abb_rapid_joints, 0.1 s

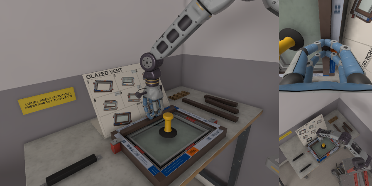R joints -45 46 88 0 47 20, 710 449 64, 0 0 -100, 91 42 0, 0, tips 19 -6 146, 18 3 145, -18 5 146, -18 -4 145. Torso joints 445. Base. Camera 107 625 429, 91 -18 -37, -22 -97 -6
MoveAbsJ [-45.2,45.5,87.8,0.2,46.5,20.1], vmax, fine, tool0;
g_MoveTo 0.0;
Set_thumb [18.6,-6.2,145.5];
Set_index [18.4,2.9,145.3];
Set_middle [-18.4,5.0,145.5];
Set_ring [-18.4,-4.1,145.4];
Set_torso [445.0];
Set_base [0.0,0.0,0.0];

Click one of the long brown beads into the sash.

MoveAbsJ [-45.3,45.1,87.7,0.1,47.2,20.5], vmax, fine, tool0;
Set_thumb [18.6,23.8,126.1];
Set_index [18.4,-36.2,113.8];
Set_middle [-18.4,-36.6,113.1];
Set_ring [-18.4,35.6,114.1];
